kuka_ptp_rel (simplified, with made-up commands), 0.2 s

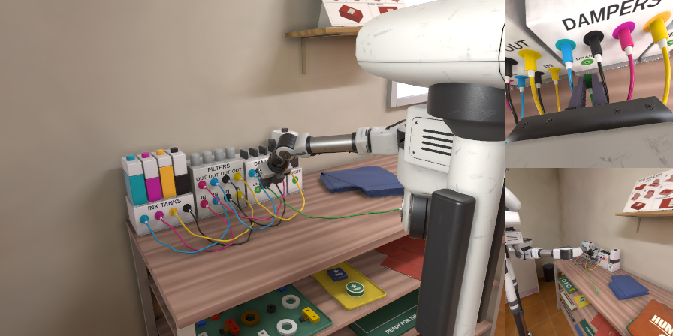R joints 53 94 -98 89 -116 51 48, 944 -88 88, 67 0 -75, 0 -100 0, 13. Torso joints 619. Base. Camera -79 507 532, 84 -45 -31, -49 -87 -6

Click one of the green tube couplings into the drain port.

PTP_REL {A1 -1.17, A2 -1.38, A3 -1.27, A4 -1.95, A5 -1.19, A6 -1.38, A7 0.06}
GRIP(0.0)
